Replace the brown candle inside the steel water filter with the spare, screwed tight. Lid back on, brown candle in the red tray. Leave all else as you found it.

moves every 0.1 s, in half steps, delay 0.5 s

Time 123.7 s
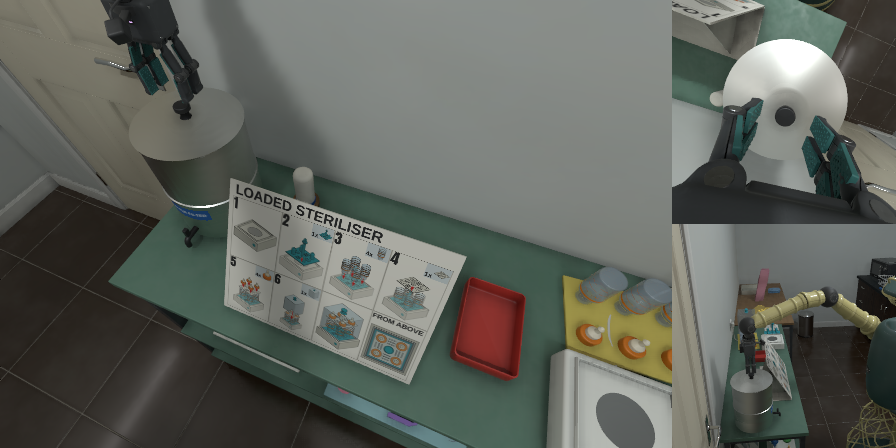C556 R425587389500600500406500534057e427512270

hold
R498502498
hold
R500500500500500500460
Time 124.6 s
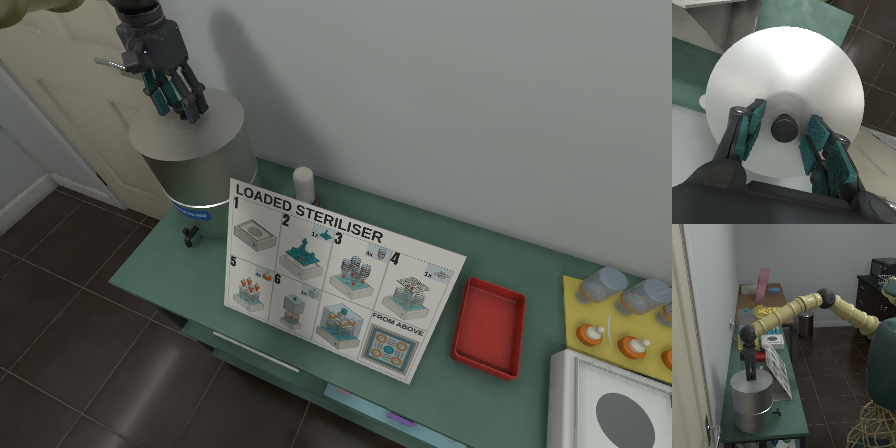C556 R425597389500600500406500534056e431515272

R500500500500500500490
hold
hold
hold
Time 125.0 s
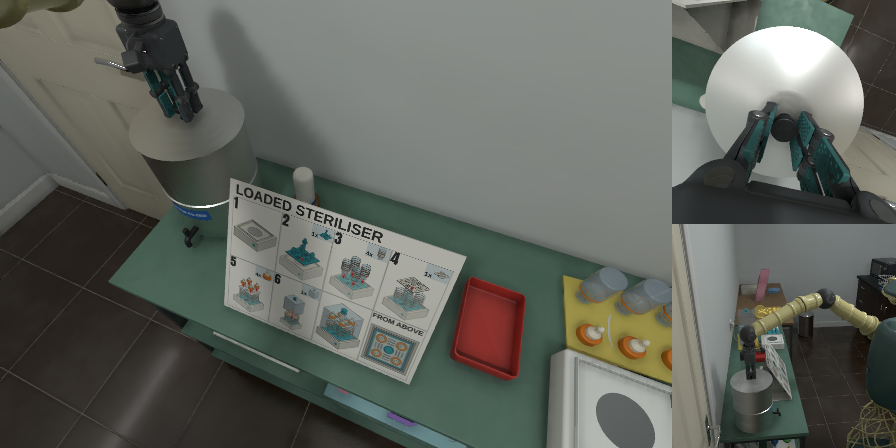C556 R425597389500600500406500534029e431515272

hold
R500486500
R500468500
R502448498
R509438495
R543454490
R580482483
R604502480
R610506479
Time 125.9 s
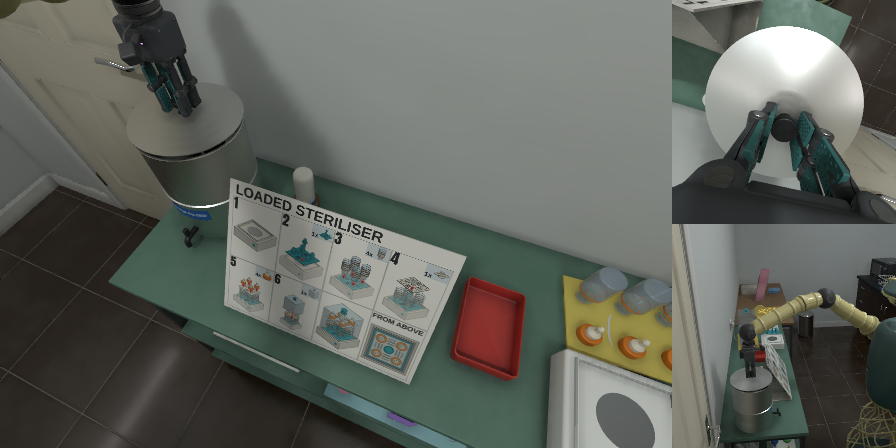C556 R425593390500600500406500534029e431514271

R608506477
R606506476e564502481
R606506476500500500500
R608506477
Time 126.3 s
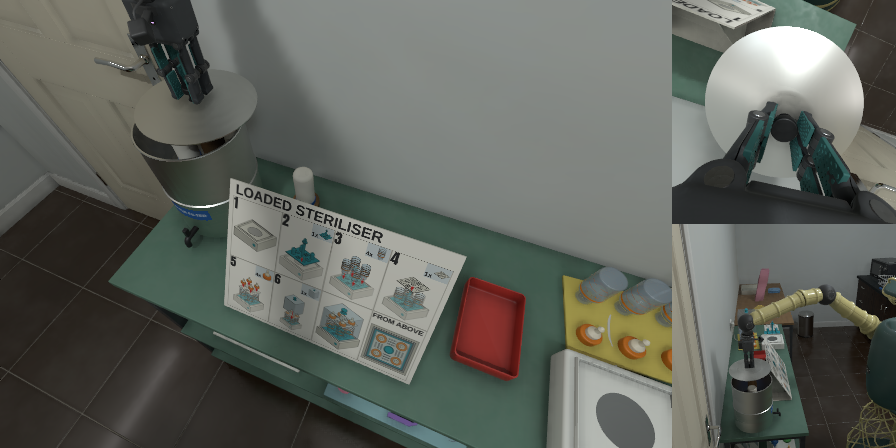C556 R437586387500600500406500534029e435511268

R608504477
R608504477
R608506477
R606508478
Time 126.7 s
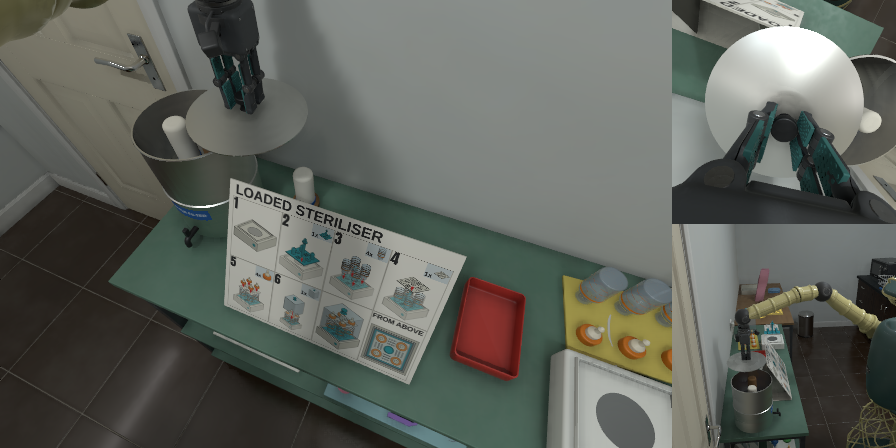C556 R461588382500600500406500534029e449511264

R602510478
R594516479
R584530483
R573540484
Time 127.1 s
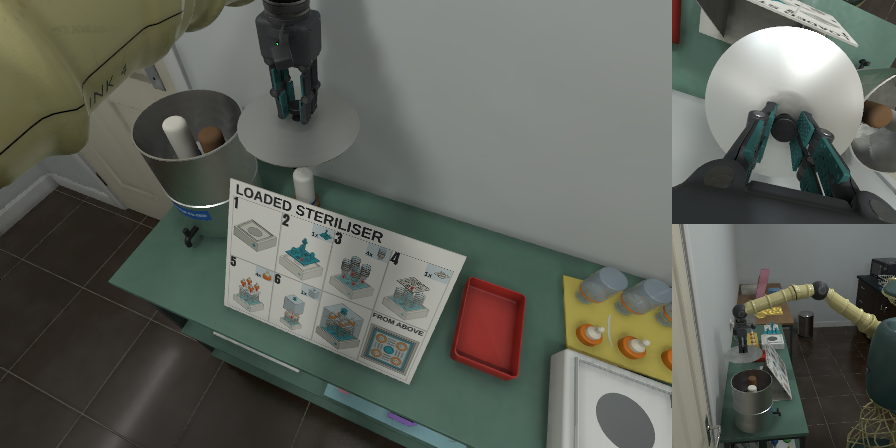C556 R485589377500600500406500533029e461513261

R559552488e540532497
R547560490
R535574491
R524586495
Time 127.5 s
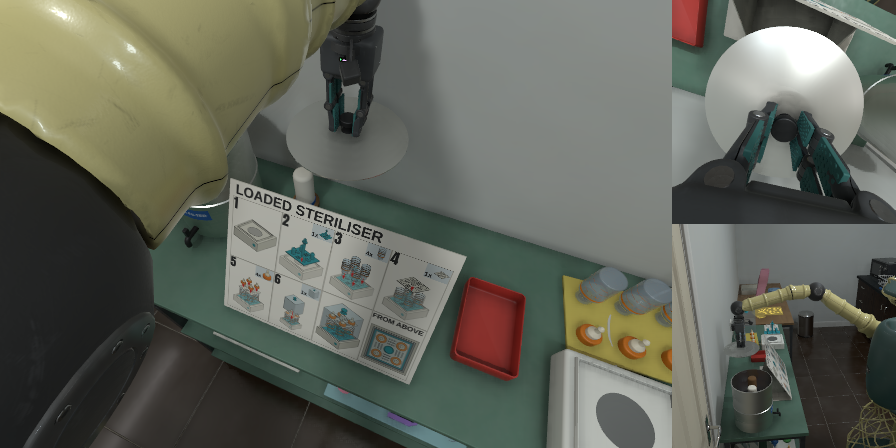C556 R507592373500600500406500534029e472518259

R512596498
R504604497
R500606498
R498602500
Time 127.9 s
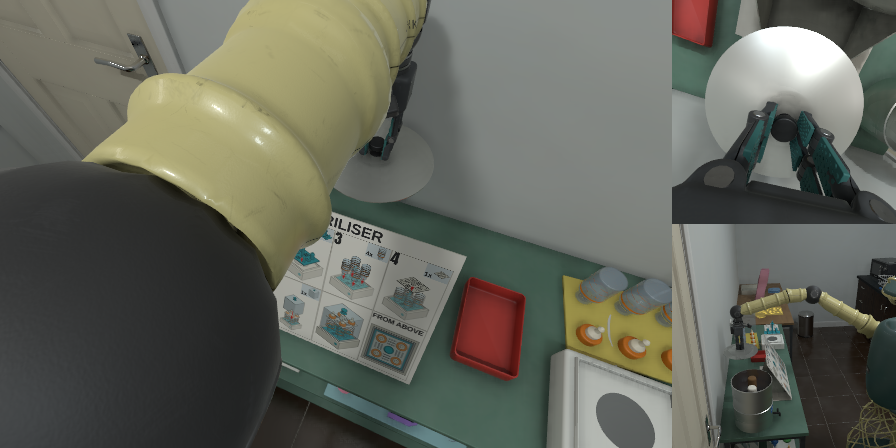C556 R519605370500600500406500534029e480525258

R498596498
R498584498
R498570500
R498562500e511536509
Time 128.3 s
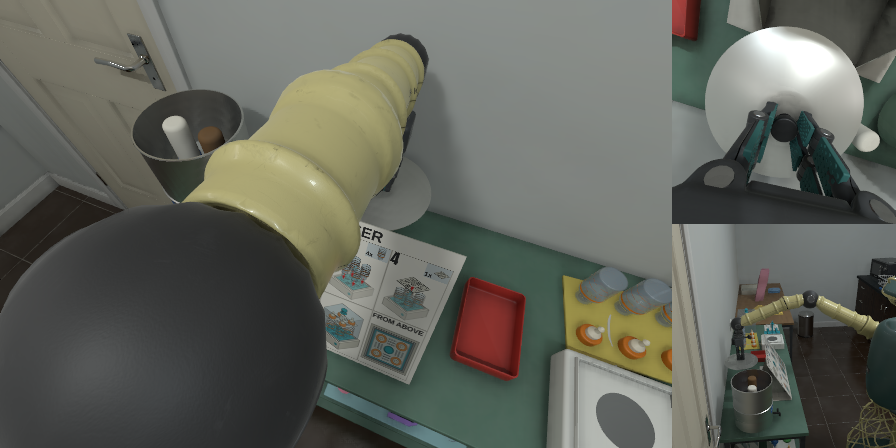C556 R522627370500600500406500534029e484533261

R500554500
R500548498
R498538498
R498530498
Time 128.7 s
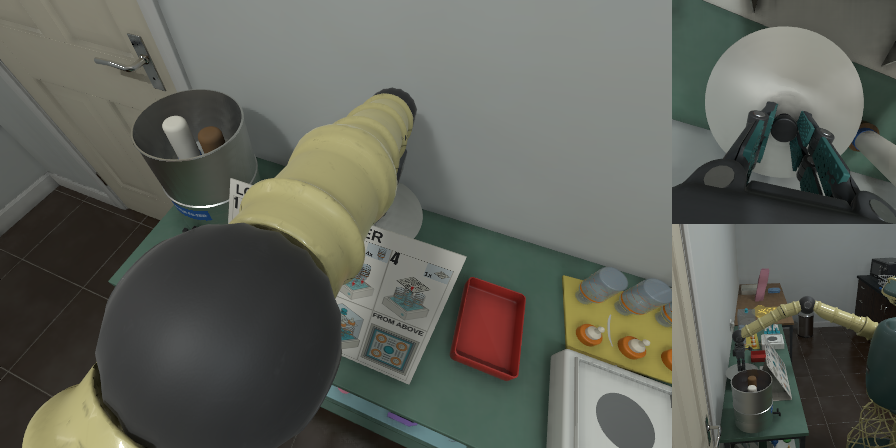C556 R522648370500600500406500534029e485542265

R498520500
R500514500
R500510500
R498508500
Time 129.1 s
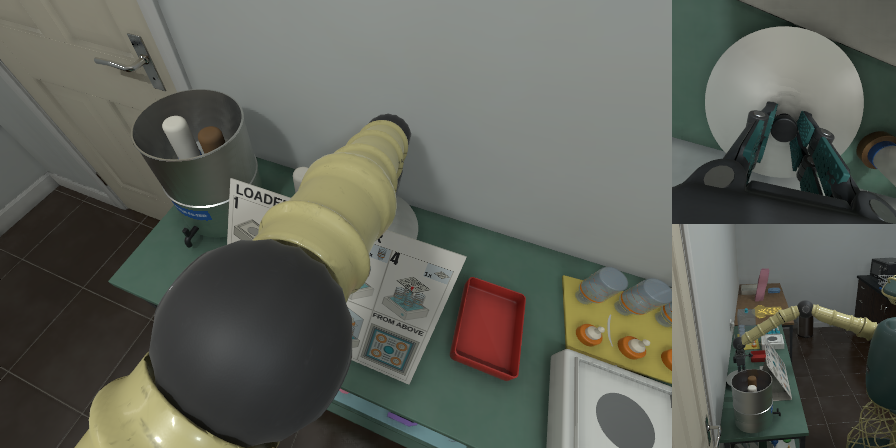C556 R522660370500600500406500534029e487549267

hold
hold
R498504498
R498500498500500500537
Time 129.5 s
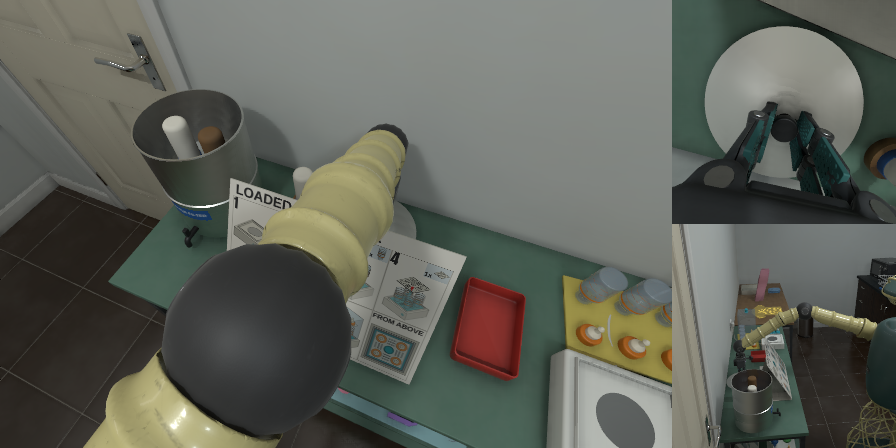C556 R522664370500600500406500534029e487553268

hold
R500498500
hold
R500498500
R498490500
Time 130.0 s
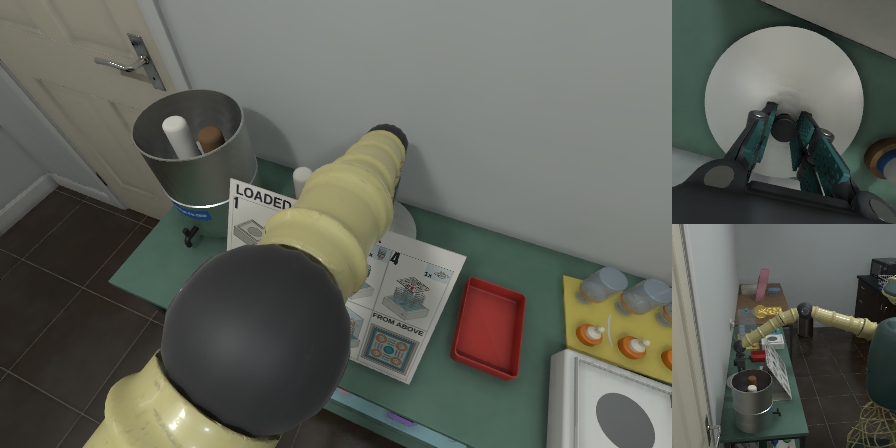C556 R522664370500600500406500534030e487553268

R498474500
R500452500500504500500
R500430500500512500500
R498414500500530500500
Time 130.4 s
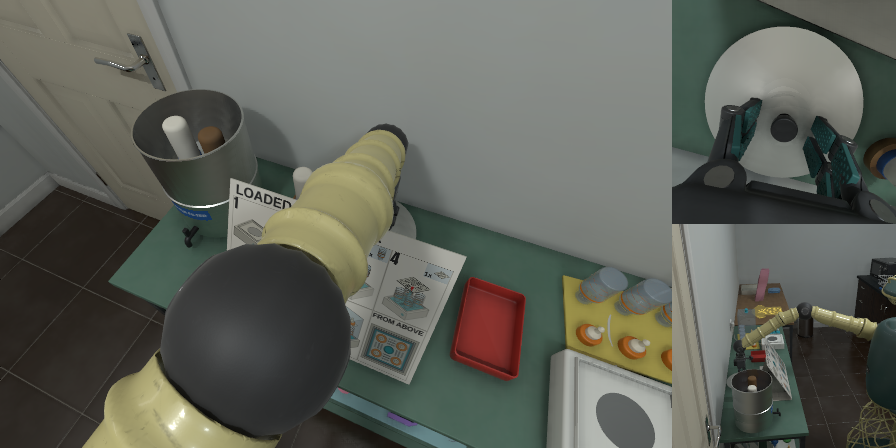C556 R522664370500600500406500534066e487552268

R494404501500548500500
R486402502498556500500
R476408505498556500500
R465418507500556500500e463450497
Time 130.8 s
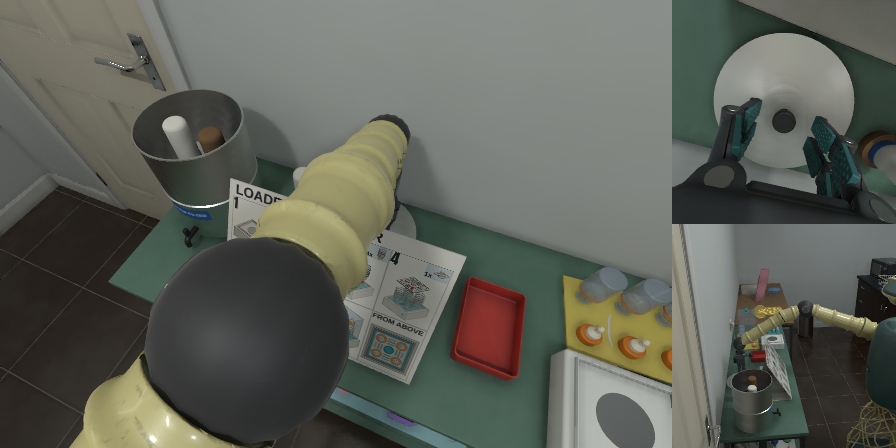C556 R522657370500600500407500536066e487549267

R455424508500558500500e457450498
R445432509498558500500e448456503
R433438513498558500500e440456506
R422446517498558498500e433460509
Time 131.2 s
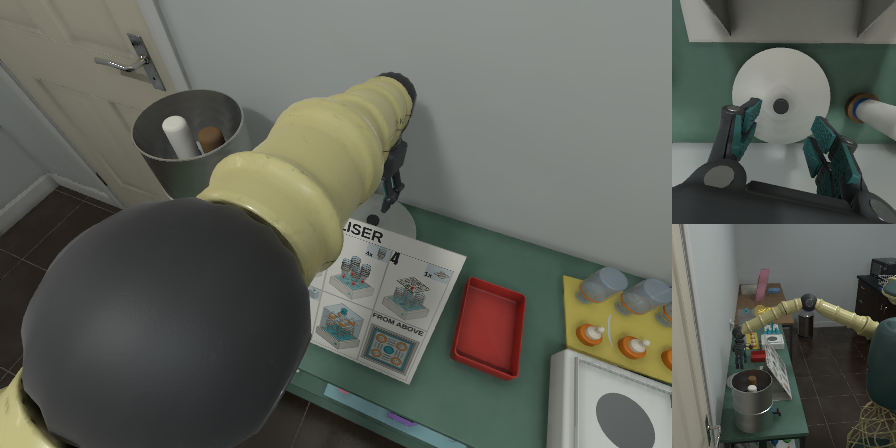C556 R520636370500600500425500566066e482537265

R413450516500556498500
R409456516500556500500
R405458517500558500500
R404460519500558500500
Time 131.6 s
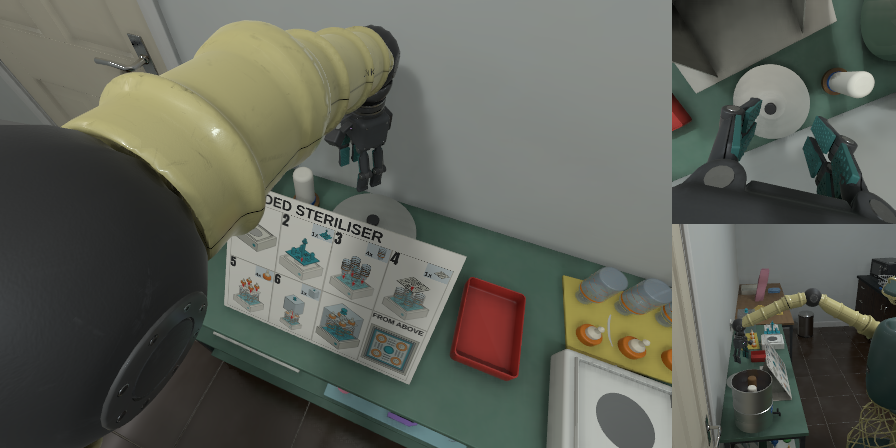C556 R509621372500600500460500592066e472526265

R404458519500558500500
R403458517498556500500
R405460517498556500500e440484502
R404460519500558500500e465484497
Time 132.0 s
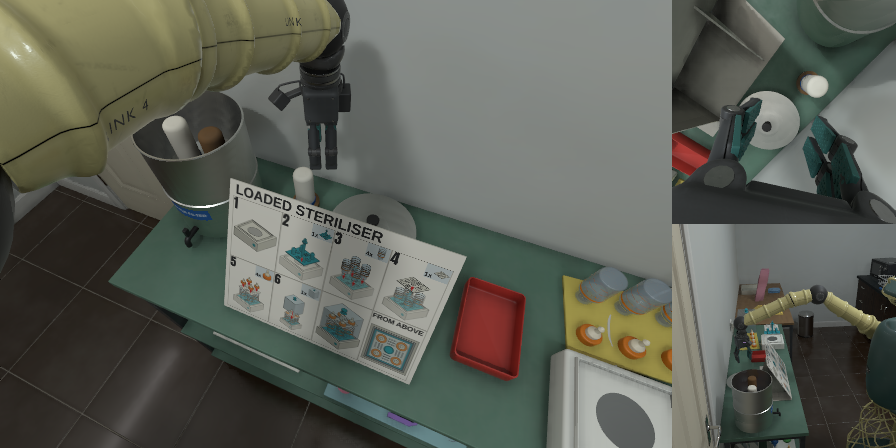C556 R490610375500600500503500600066e456517266

R408460519500558500500e481488493
R405460517500556502500e487492494
R403462517500556502500e475494497
R412472518500558500500e468498504
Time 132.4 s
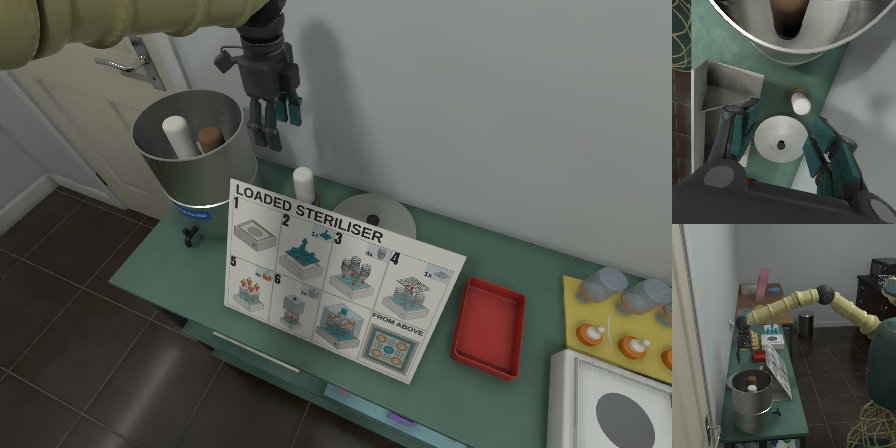C556 R469601379500600500545500589066e438512268

R425490514500556500500e483502506
R455522510500552500500e499508508
R482548502500542500500e499512510
R494538501500524502500e497510506
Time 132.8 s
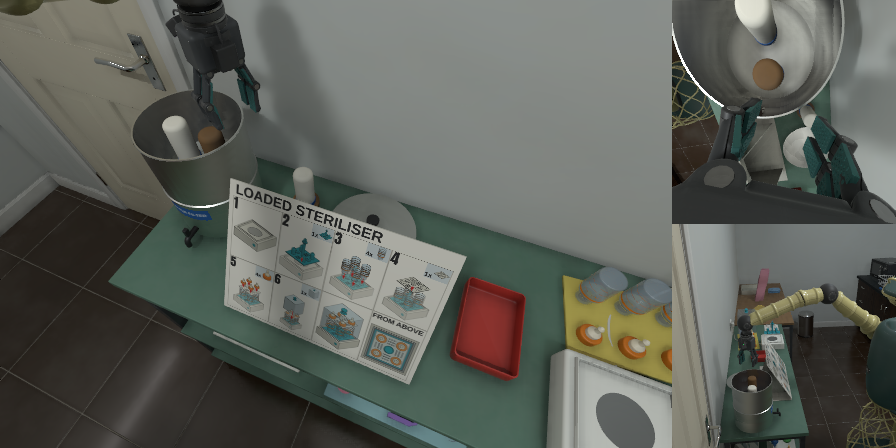C556 R448593383500600500579500562066e432509267

Re498504502
R500498498
hold
R502502500500500500500
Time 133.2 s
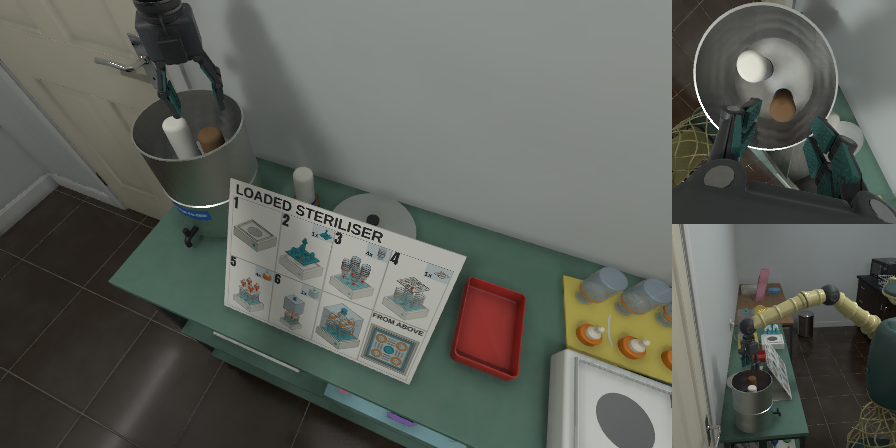C556 R435593386501600500597500526066e427509268

hold
R500502500
R500506498
R500514498
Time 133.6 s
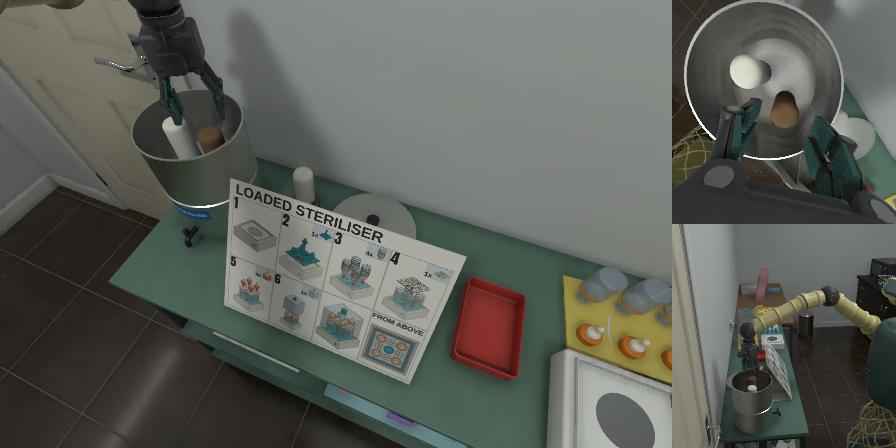C556 R434597386500600500598500519066e427510269

R500522498
R502532498
R502540498
R502546498
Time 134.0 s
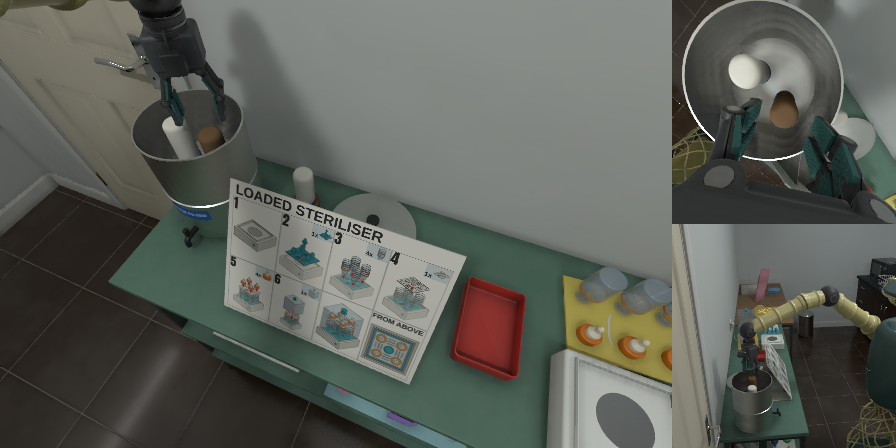C556 R434597386500600500598500519066e427510269

R500548498
R500546500500502500500e505514509
R500544500e507514509
R500534500e503512508
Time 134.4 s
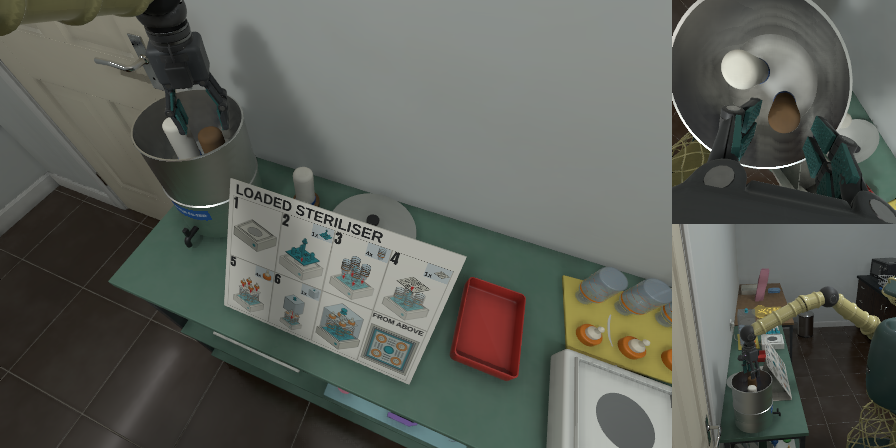C556 R435603385500600500598500519066e427511270

R500520498e500506502
R500508498e500502500
R500502500
hold
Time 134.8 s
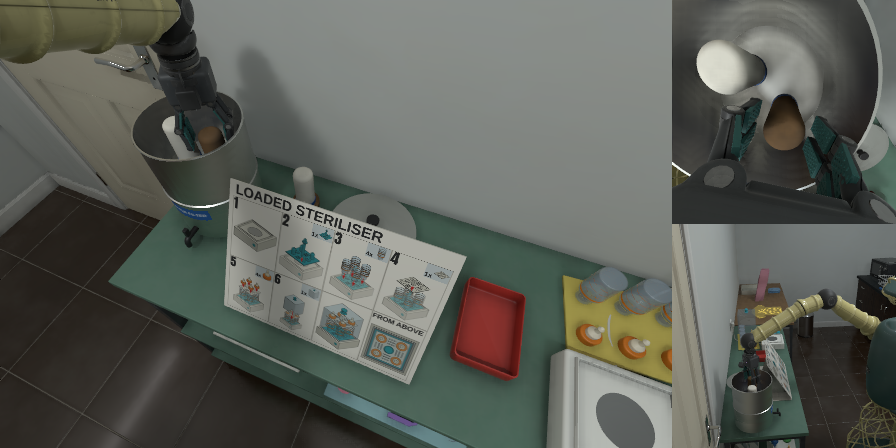C556 R435613385500600500598501518066e427514272

hold
R500498500500500500460
R500498500500500500460
R500500500500500500460
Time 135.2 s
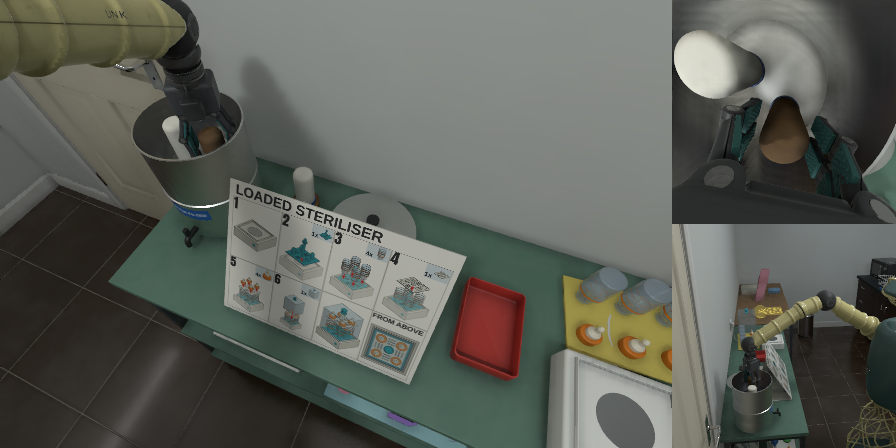C556 R435618385500600500598500518066e428516273

R500502500500500500460
R500502500500500500490
R500502500500500500490
R500502500500500500490
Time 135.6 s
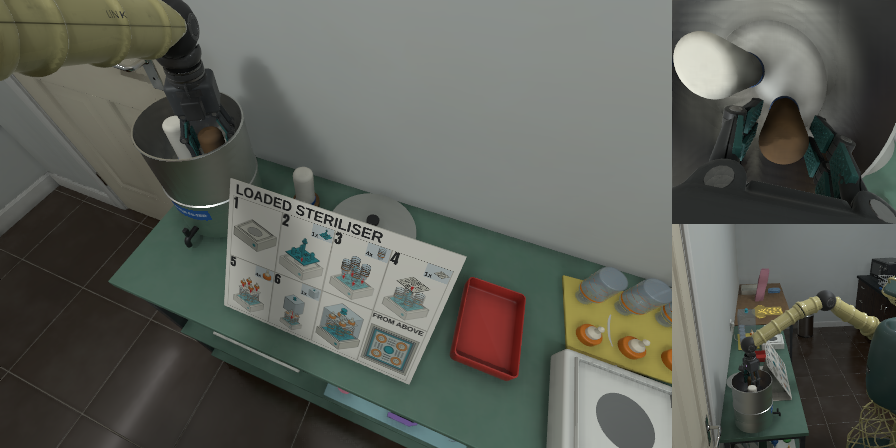C556 R435617385500600500598501518055e428516273

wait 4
R500502500500490500500
R500502500500474500500
R500500500500450500500
R500500500500428500500e536502495
R500500500500408500500
R500500500500396502500
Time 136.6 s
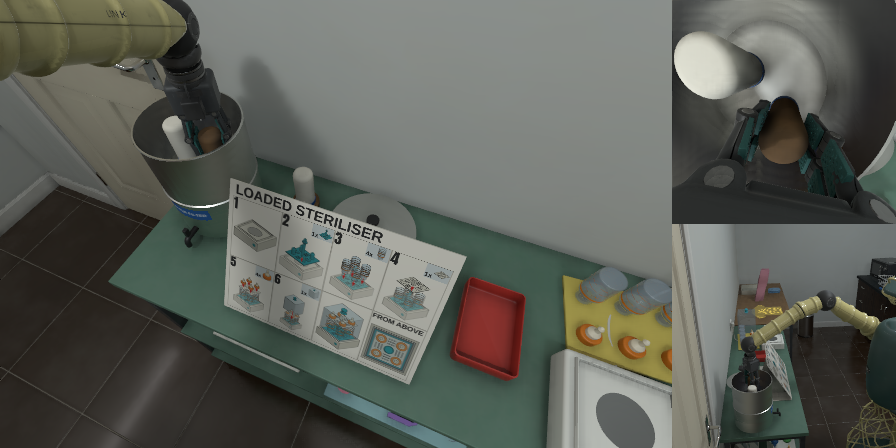C556 R435617385499600500598501519046e428516273

R500500500500392502500e556512494
R500500500500390502500
R500500500500390502500
R500500500498390502500e554522497
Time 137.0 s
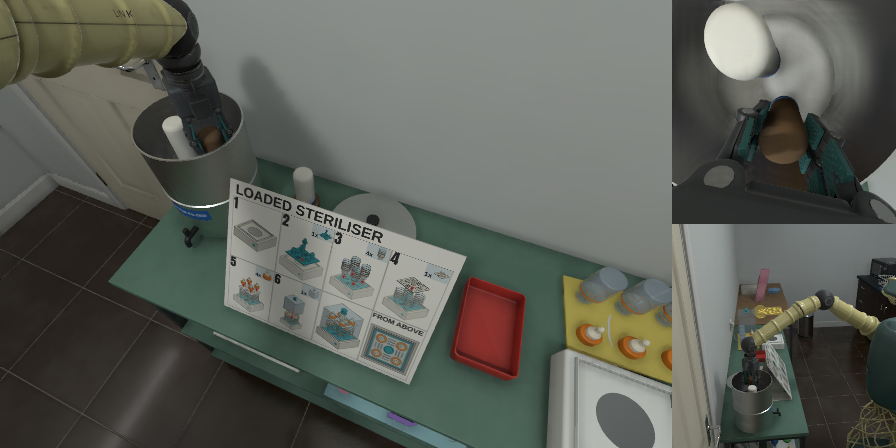C556 R435617385500600500582500558046e432517273

R498498500498390502500
R500498500499392504500
R498498500498392502500e546528500
R498498500498390502500
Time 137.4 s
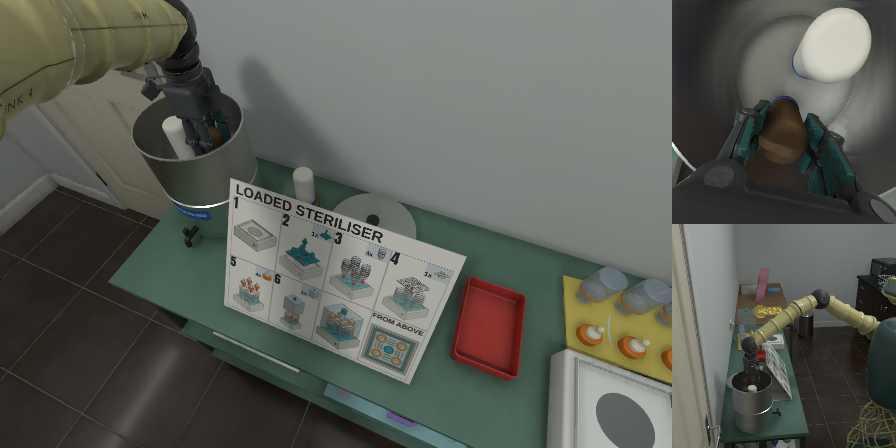C556 R435617385501600500513500599046e442519272

R498498500498390502500
R498498500498390502500e537530503
R498496500498388502500
R498496500498390502500e533530502
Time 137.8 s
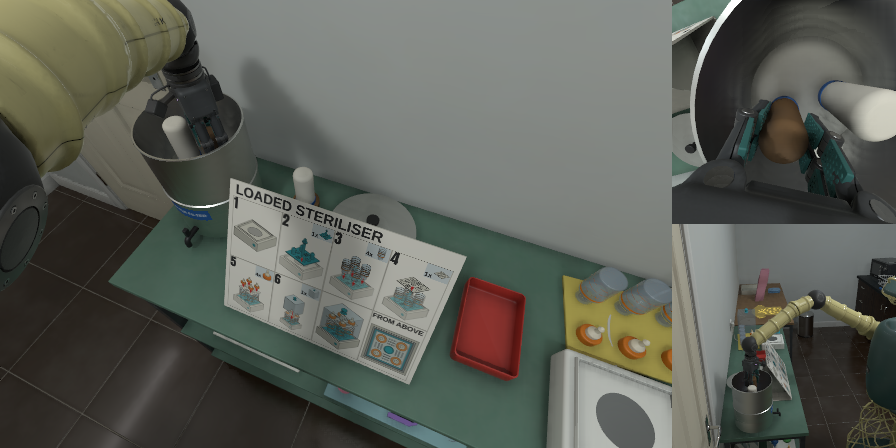C556 R435617385501600501436500577046e452523272

R498496500498390502500
R498496500498390502500e528530500
R498496500498394502500
R498496500498394502500e526530500
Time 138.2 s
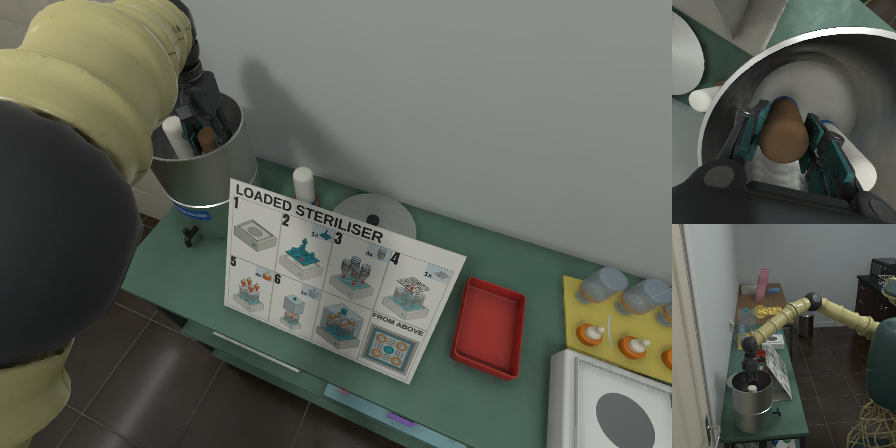C556 R435617385501600500400501504046e461528272

R496494501499396504500
R496494501499398504500
R496494501498396502500e519530504
R496494501496396503500
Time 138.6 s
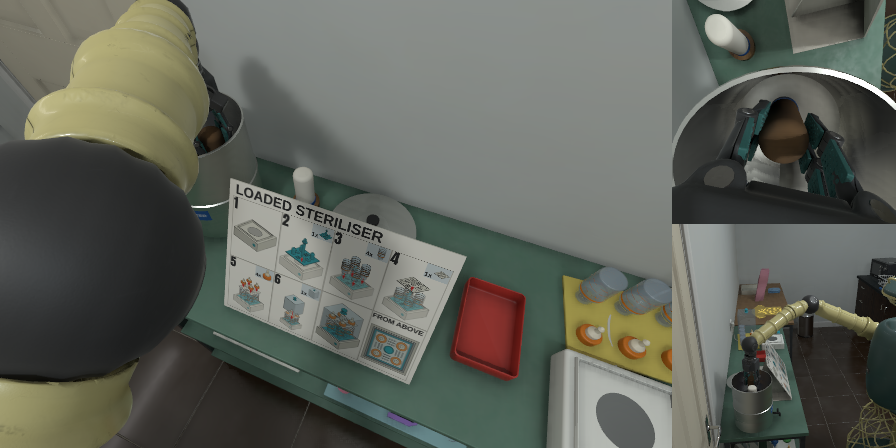C556 R435617385501600500430501429046e467534272

R496494501496396503500
R496492501496396503500e511528507
R496492501496394501500e511530505
R496492501496396501500e505524505
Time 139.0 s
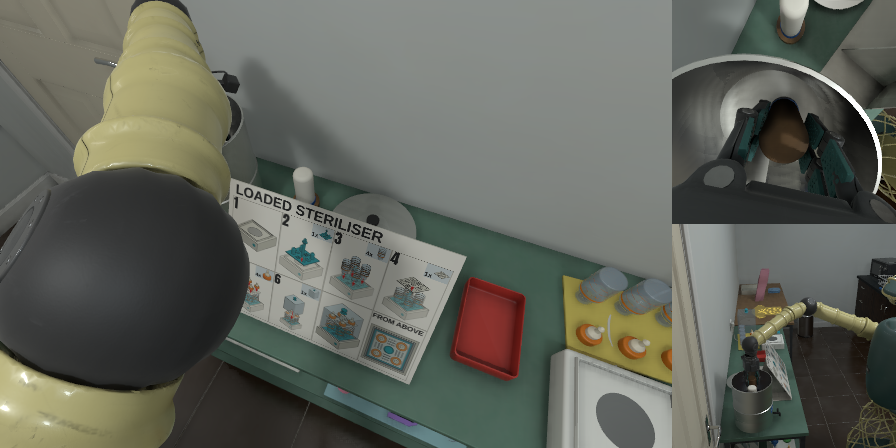C556 R435617385501600501501501400046e472539272

R496492501498396500500e503520506
R496492501498400500500e503518506
R496492501498416500500e501516506
R496492501498440500500
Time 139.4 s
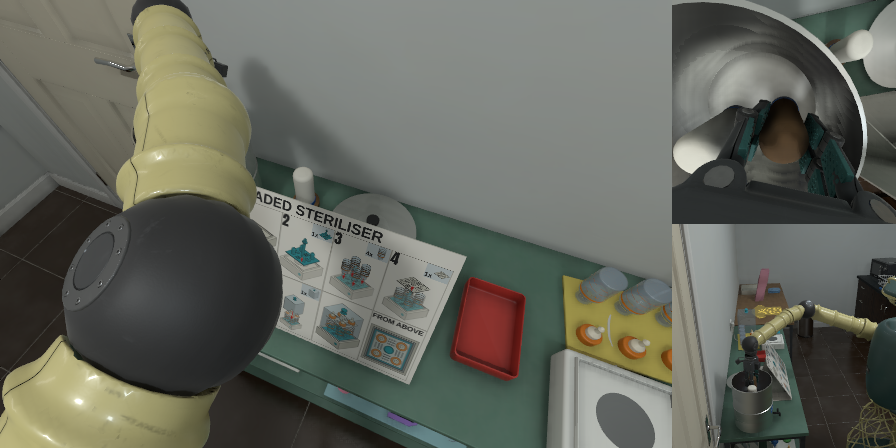C556 R435617385500600501572501430046e477545272

R496492501500466500500
hold
R496492501500498500500
hold
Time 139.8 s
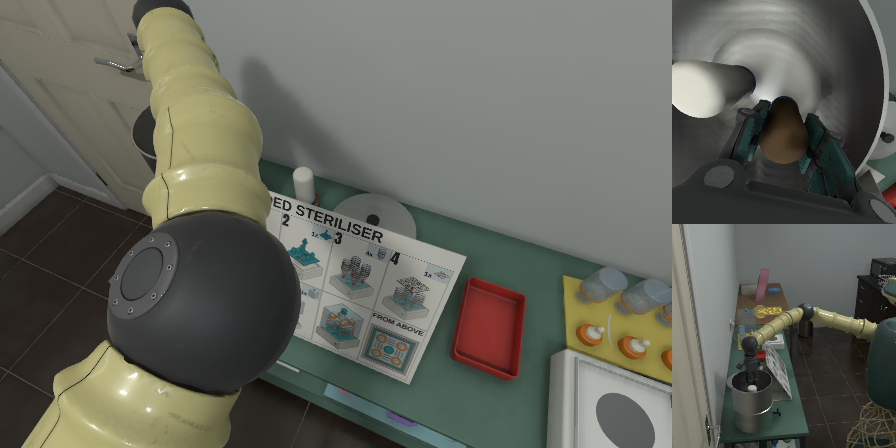C556 R435617385500600500600500499046e479551273

hold
R496492501500500500518
hold
hold
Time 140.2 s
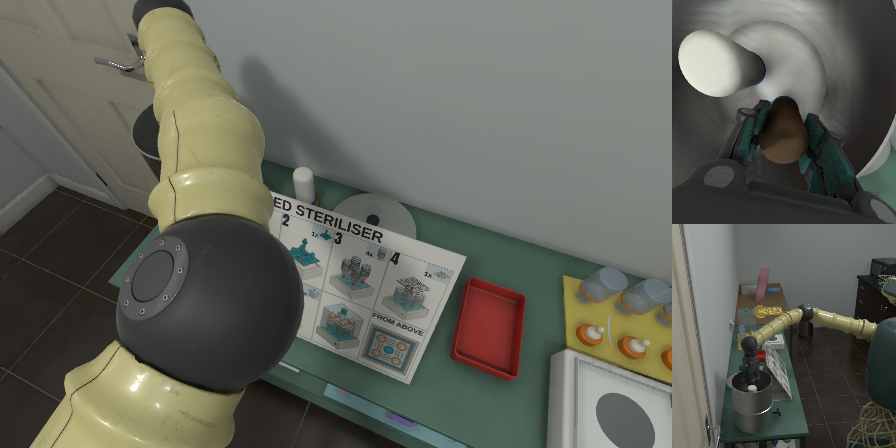C556 R435617385500600500598500521046e479552273

hold
R500502500500508500500
R500500498500518500500
R498500498500534500500
R498500500500558500500e496494501
R500500500500580500500
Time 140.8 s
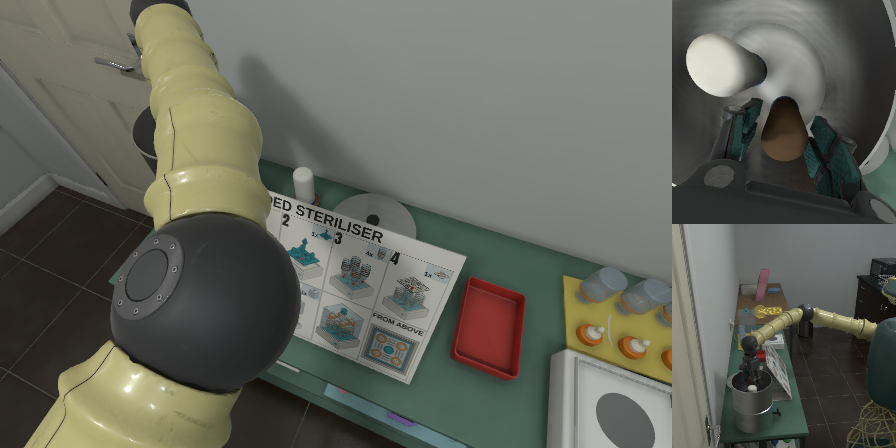C556 R435615385500600500598500521065e479552273

R502500500500594498500
R500498498500602498500e490480499
R498498500500602500500
R500502500500604500500
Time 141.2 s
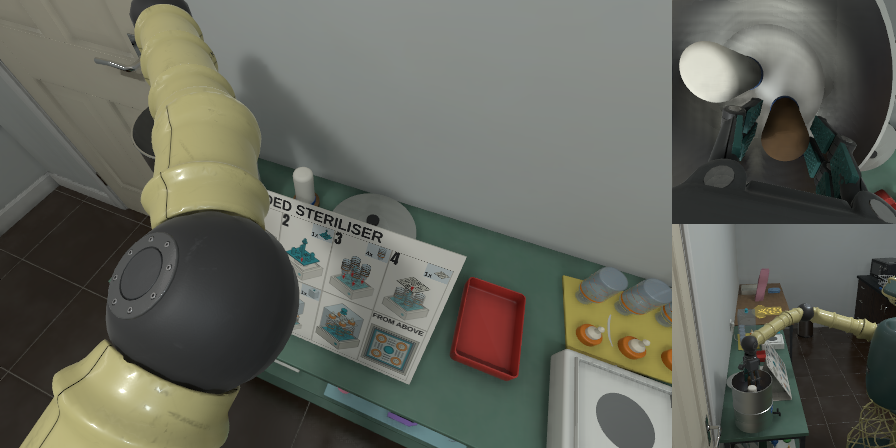C556 R435616385500600500600500507065e478550273

R502500500500604498500e486478498
R498498498500604498500
R500500500500602500500e486478498
R500498500502602500500
